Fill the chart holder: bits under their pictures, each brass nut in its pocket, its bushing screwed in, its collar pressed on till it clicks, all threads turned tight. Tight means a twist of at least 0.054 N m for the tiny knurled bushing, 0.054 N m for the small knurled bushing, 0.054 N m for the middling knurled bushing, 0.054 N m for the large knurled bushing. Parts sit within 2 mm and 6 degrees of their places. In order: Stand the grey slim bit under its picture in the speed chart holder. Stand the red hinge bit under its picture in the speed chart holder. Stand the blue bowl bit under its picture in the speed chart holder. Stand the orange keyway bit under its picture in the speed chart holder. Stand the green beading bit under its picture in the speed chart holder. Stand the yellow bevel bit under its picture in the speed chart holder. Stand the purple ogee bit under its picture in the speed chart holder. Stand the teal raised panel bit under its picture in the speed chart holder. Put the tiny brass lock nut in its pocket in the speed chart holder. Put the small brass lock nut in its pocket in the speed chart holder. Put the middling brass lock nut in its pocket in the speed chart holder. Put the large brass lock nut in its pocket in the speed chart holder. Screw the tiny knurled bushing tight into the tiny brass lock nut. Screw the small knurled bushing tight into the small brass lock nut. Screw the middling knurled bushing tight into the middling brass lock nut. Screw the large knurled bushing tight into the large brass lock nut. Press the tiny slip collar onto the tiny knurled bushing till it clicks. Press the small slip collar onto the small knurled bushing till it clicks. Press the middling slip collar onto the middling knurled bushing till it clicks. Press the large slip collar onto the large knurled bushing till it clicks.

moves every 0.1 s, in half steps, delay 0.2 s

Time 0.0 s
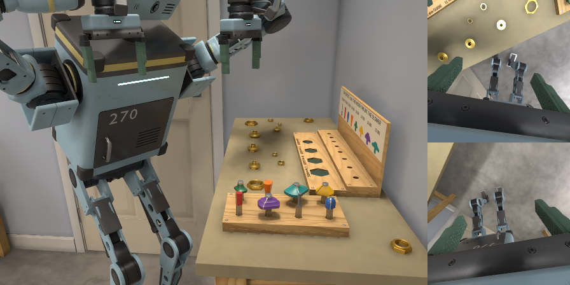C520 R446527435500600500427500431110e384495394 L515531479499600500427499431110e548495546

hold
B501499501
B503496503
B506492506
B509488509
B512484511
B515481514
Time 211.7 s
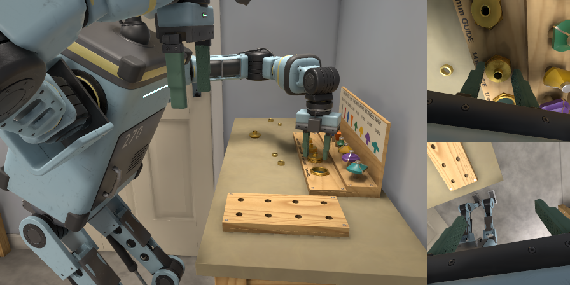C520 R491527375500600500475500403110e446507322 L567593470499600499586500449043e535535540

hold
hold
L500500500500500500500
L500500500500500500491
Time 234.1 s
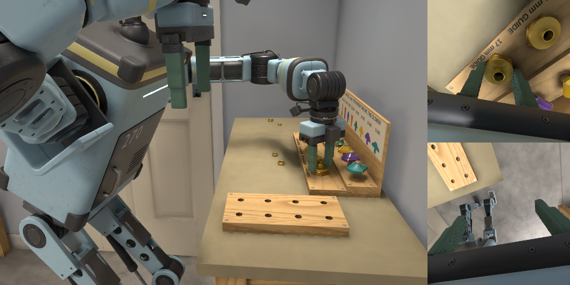C520 R491527375500600500475500403110e446507322 L564593451500600499589501545045e538536523

hold
L500500500499474498500
L500500500499430498500
L500500500500400500500e500498500
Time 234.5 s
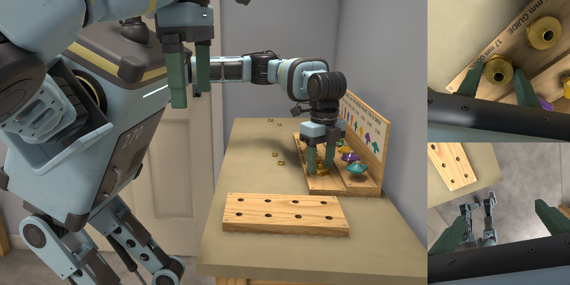C520 R491527375500600500475500403110e446507322 L564593451499600499588501547049e538536523

L500498500500390500500
L500498500500388500500
L500500500500388500500e500496500
L500500500500388500500
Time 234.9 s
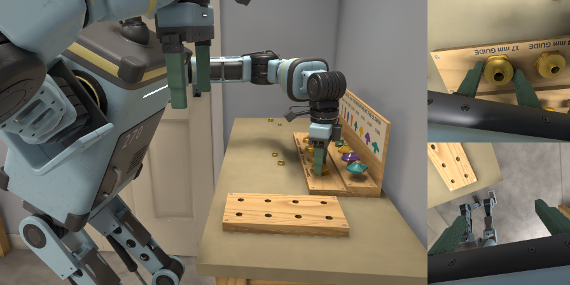C520 R491527375500600500475500403110e446507322 L564593451499600499535501594049e538536523

L500498500500388500500
L500500500500390500500e500498500
L500500500500388500500
L500500500500388500500
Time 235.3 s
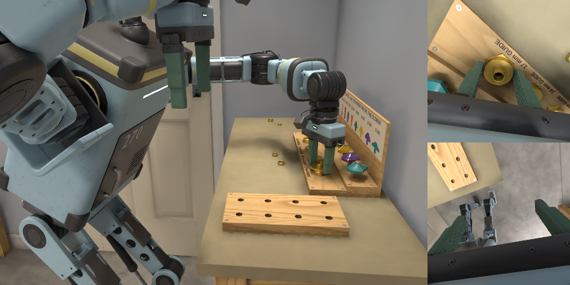C520 R491527375500600500475500403110e446507322 L564593451499600499454500589049e538536523

L500502500500388500500e500498500
L500500500500388500500
L500498500500388500500
L500500500500390500500e500496500
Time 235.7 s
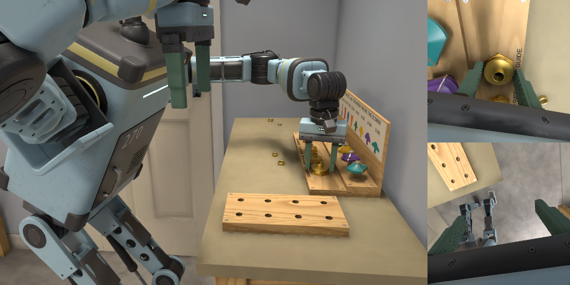C520 R491527375500600500475500403110e446507322 L564593451499600499403500526049e538536523

L500500500500388500500
L500500500500388500500
L500500500500388500500e500498500
L500498500500388500500
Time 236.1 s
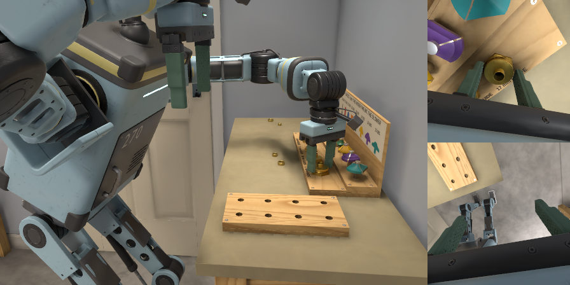C520 R491527375500600500475500403110e446507322 L564593451499600499416499446049e538535523

L500498500500390500500
L500502500500388500500e500498500
L500500500500388500500
L500498500500388500500
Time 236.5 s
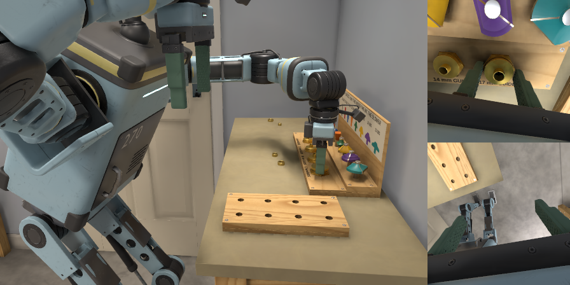C520 R491527375500600500475500403110e446507322 L564592451499600499483499402049e538535523

L500500500500388500500e500496500
L500500500500388500500
L500500500500388500500
L500500500500388500500e500496500
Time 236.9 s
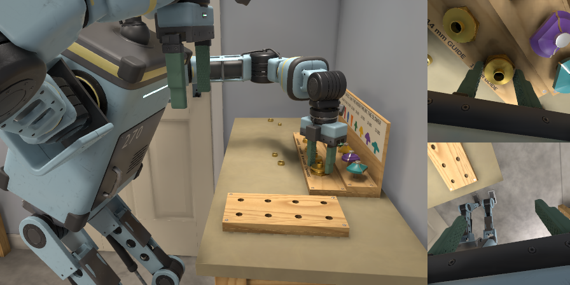C520 R491527375500600500475500403110e446507322 L564592451499600499561500421049e538535523

L500500500500388500500
L500500500500414500500
L500500500500456500500
hold
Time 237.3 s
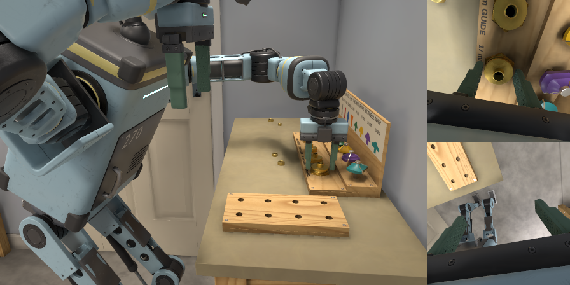C520 R491527375500600500475500403110e446507322 L564592451499600499598501481049e538534523

L500500500
hold
L500500500500500500491
hold
hold
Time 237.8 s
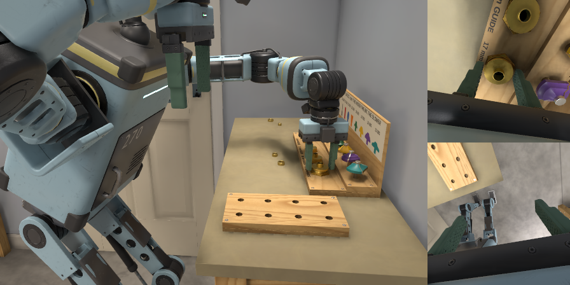C520 R491527375500600500475500403110e446507322 L564592451499600499600501501049e538534523

L500500500500500500495
L500500500500526500500
L500500500500570500500e500496500
L500500500500600500500
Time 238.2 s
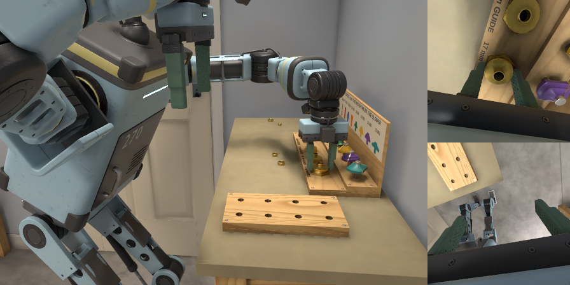C520 R491527375500600500475500403110e446507322 L564592451499600499600501499043e538534523

L500500500500610500500
L500500500500612500500e500500500
L500500500500612500500
L500500500500612500500
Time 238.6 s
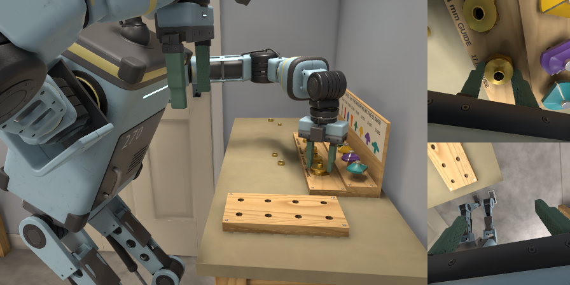C520 R491527375500600500475500403110e446507322 L564592451499600499574500433043e538535523

L500500500500612500500e500500500
L500500500500612500500
L500500500500612500500
L500502500500612500500e500500500
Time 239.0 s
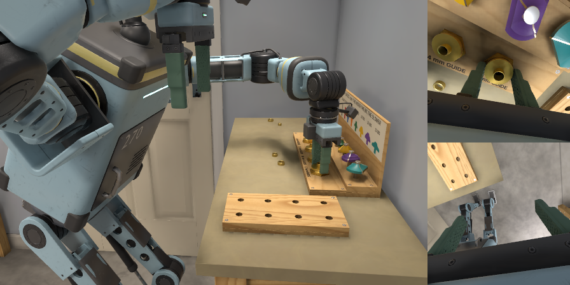C520 R491527375500600500475500403110e446507322 L564592451499600499500499400043e538535523

L500502500500612500500
L500502500500612500500
L500502500501610502500e500500497
L500502500500612500500
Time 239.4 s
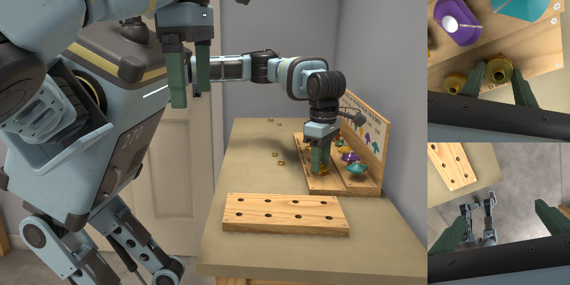C520 R491527375500600500475500403110e446507322 L564592451500600499426499433043e538535523

L500502500500612500500
L500502500500612500500e500500497
L500502500500612500500
L500502500500612500500
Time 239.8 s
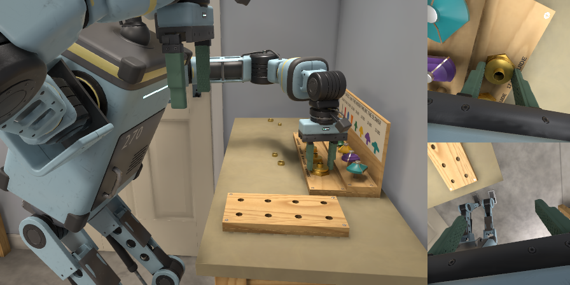C520 R491527375500600500475500403110e446507322 L564593451499600499400499509043e538536523

L500502500500612500500
L500502500500610500500e500498500
L500502500500612500500
L500502500500612500500
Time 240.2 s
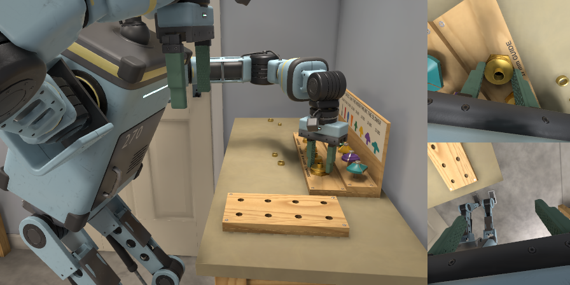C520 R491527375500600500475500403110e446507322 L564593451499600499440501580043e538536523

L500502500500612500500e500500500
L500502500500612500500
L500502500500612500500
L500502500500612500500e500500500
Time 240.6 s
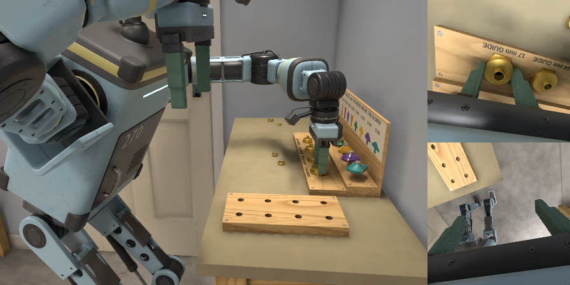C520 R491527375500600500475500403110e446507322 L564593451499600499518501598043e538536523

L500502500500612500500
L500502500500588500500
L500502500500544500500
hold
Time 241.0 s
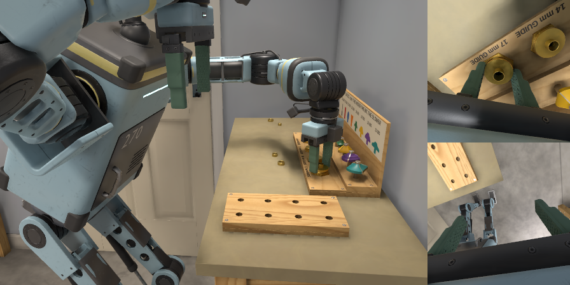C520 R491527375500600500475500403110e446507322 L564593451499600499584501554043e538536523

hold
L500502500500500500510
L500502500500500500506
L500500500500492500500
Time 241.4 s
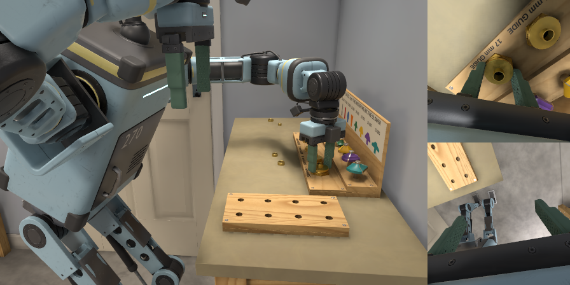C520 R491527375500600500475500403110e446507322 L564593451499600499590501544045e538536523

L500498500500452500500e500494500
L500498500500412500500
L500500500500392500500
L500502500500388500500e500500500
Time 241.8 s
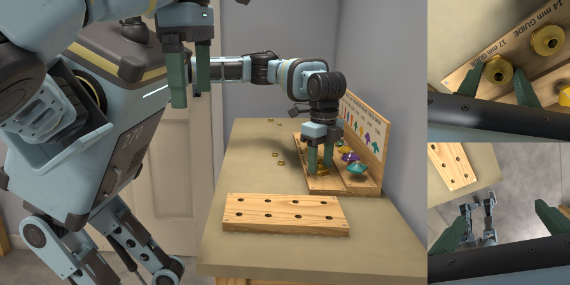C520 R491527375500600500475500403110e446507322 L564593451499600499577501564049e538536523

L500500500502388499500
L500498500502388499500e500494497
L500500500500388500500
L502498499500388500500
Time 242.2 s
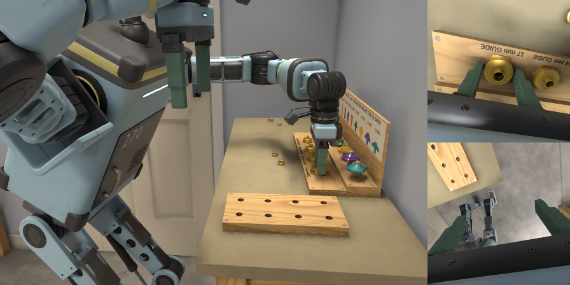C520 R491527375500600500475500403110e446507322 L564593451499600499505501600049e538536523

L500500500500388500500e500496500
L500500500500388500500
L500498500500388500500
L500500500500388500500e500498500
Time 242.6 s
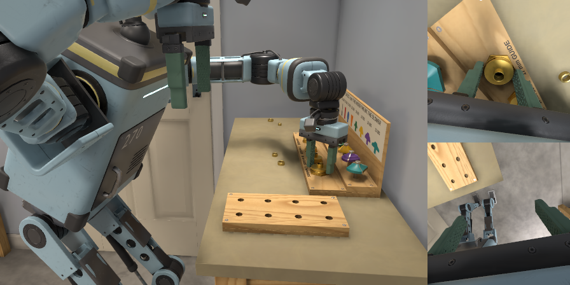C520 R491527375500600500475500403110e446507322 L564593451499600499437500578049e538536523

L500500500500386500500
L500500500500388500500
L500500500500388500500e500496500
L500500500500388500500
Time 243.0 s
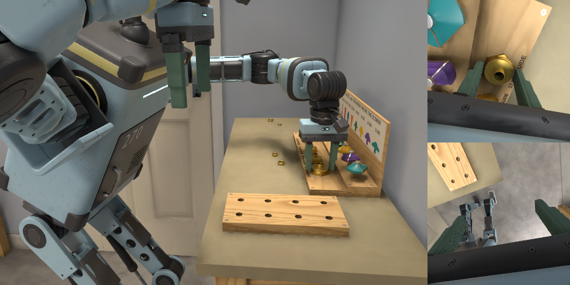C520 R491527375500600500475500403110e446507322 L564593451499600499400499495049e538535523

L500498500500388500500
L500500500500388500500e500498503
L500500500500388500500
L500500500500390500500
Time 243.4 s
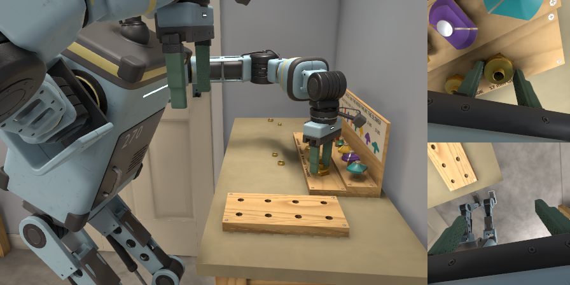C520 R491527375500600500475500403110e446507322 L564593451499600499436498423049e538536523

L500500500500388500500e500496500
L500500500500386500500
L500498500500388500500
L500500500500388500500e500498500
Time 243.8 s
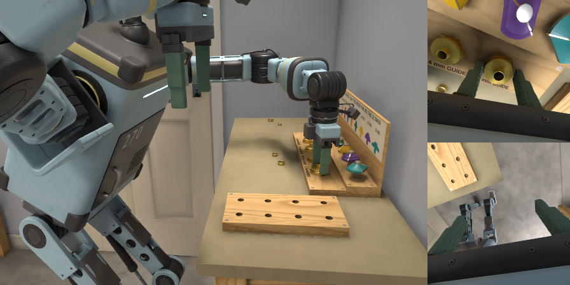C520 R491527375500600500475500403110e446507322 L564592451499600499514499401049e538535523

L500500500500388500500
L500500500500390500500
L500500500500390500500e500496500
L500500500500396500500
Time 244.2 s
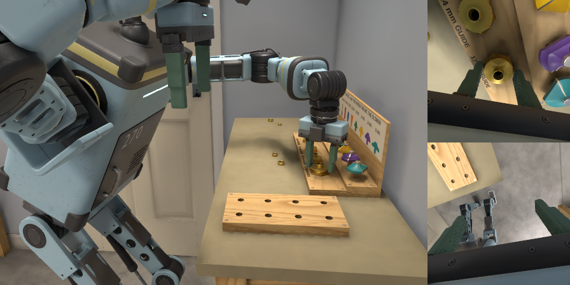C520 R491527375500600500475500403110e446507322 L564592451499600499583500444049e538534523

L500500500500434500500
L500502500500476500500
hold
hold
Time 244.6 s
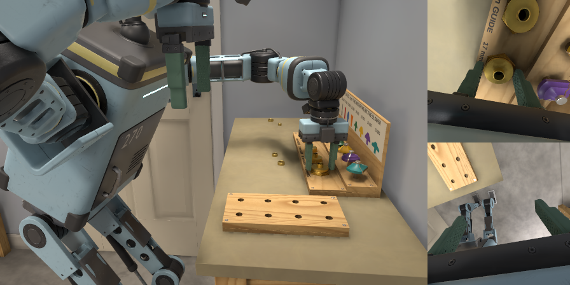C520 R491527375500600500475500403110e446507322 L564592451499600499600501500049e538534523

L500500500500500500491
hold
hold
hold
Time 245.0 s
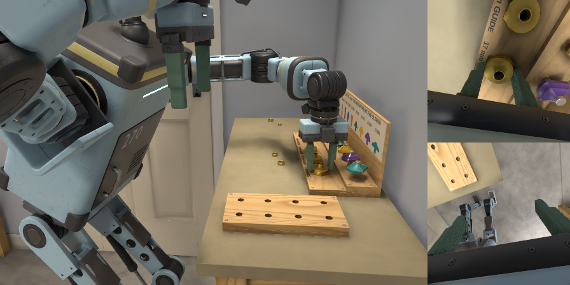C520 R491527375500600500475500403110e446507322 L564592451499600499600501501043e538534523

L500500500500508500495
L500500500500546500500
L500500500500588500500e500496500
L500500500500608500500
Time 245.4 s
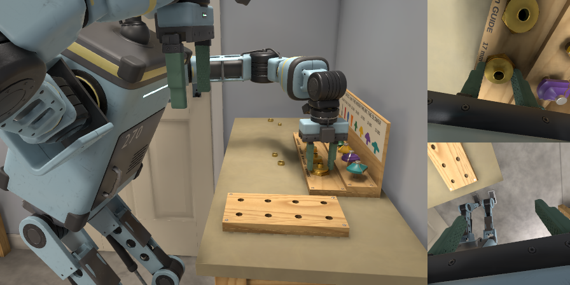C520 R491527375500600500475500403110e446507322 L564592451499600499600501499043e538534523

L500500500500612500500
L500500500500612500500
L500500500500612500500e500498500
L500500500500612500500
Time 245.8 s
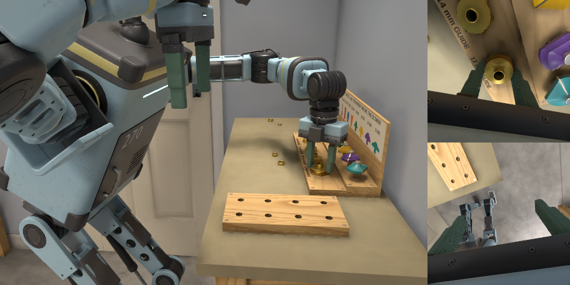C520 R491527375500600500475500403110e446507322 L564593451499600499574500433043e538535523

L500500500500614500500
L500500500500612500500e500500500
L500500500500610500500
L500500500500612500500
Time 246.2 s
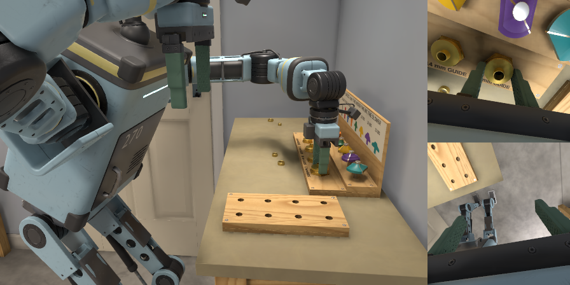C520 R491527375500600500475500403110e446507322 L564593451499600499489499401043e538535523

L500500500500612500500e500500500
L502500499500612500500
L502500499500612500500
L500500500500612500500e500498500
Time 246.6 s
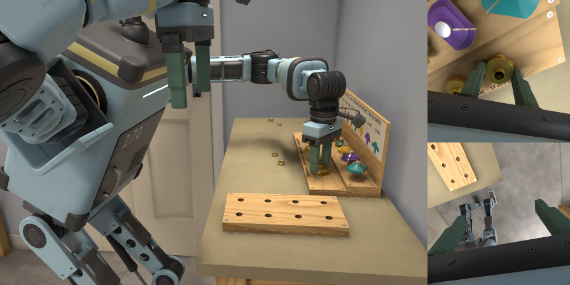C520 R491527375500600500475500403110e446507322 L564593451499600499419499441043e538535523

L500500500500612500500
L500500500500612500500
L499500498500612500500
L499500498500612500500e500496497
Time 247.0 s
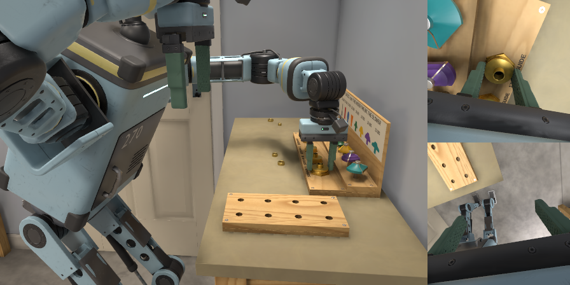C520 R491527375500600500475500403110e446507322 L564593451499600499400499509043e538535523

L499500498500612500500
L499500498500612500500
L500500500500612500500
L500500500500610500500e500498503
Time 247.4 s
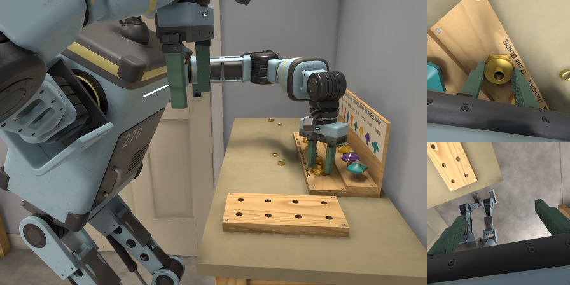C520 R491527375500600500475500403110e446507322 L564593451499600499449501586043e538536523

L500500500500612500500
L500502500500612500500
L500502500500612500500e500498500
L500502500500612500500
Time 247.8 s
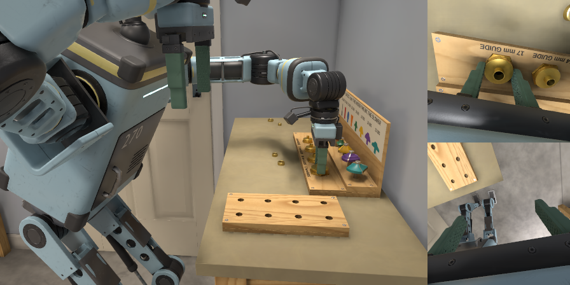C520 R491527375500600500475500403110e446507322 L564593451500600499529501596043e538536523

L500500500500604500500
L500500500500566500500
L500500500500526500500
hold
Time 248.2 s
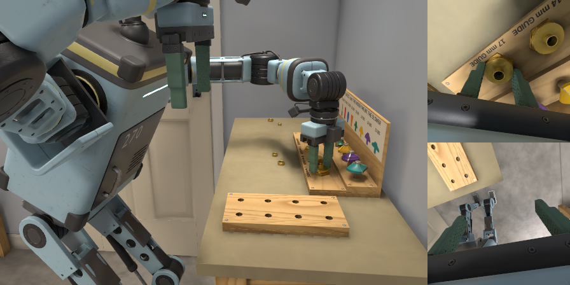C520 R491527375500600500475500403110e446507322 L564593451499600499587501549043e538536523

hold
L500500500500498500510
L500500500500498500506
hold
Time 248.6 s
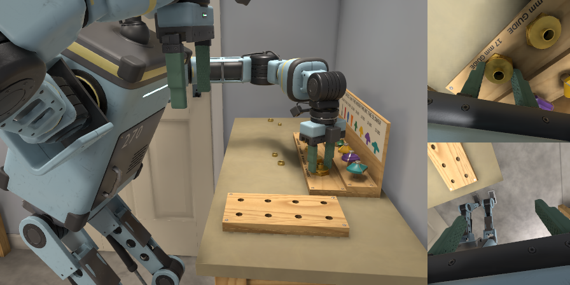C520 R491527375500600500475500403110e446507322 L564593451499600499590501544043e538536523

hold
L500500500500494500500
L500500500500454500500e500492500
L500500500500412500500
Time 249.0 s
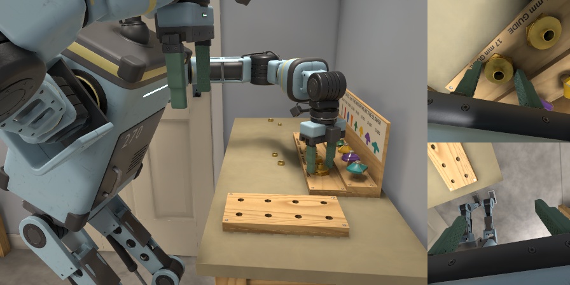C520 R491527375500600500475500403110e446507322 L564593451499600499589501545049e538537523

L500500500500392500500
L498500501500388500500
L500500500500388500500e500496500
L500500500500388500500
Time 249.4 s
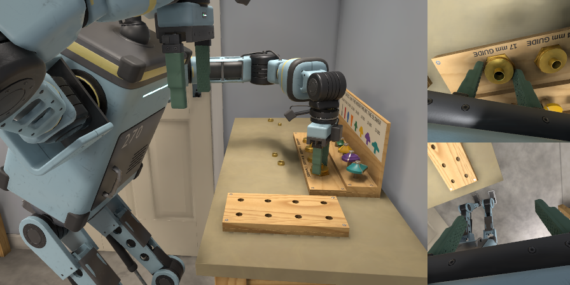C520 R491527375500600500475500403110e446507322 L564593451499600499554502584049e538536523

L500498500500390500500
L500500500500388500500e500498500
L500500500500388500500
L500500500500388500500
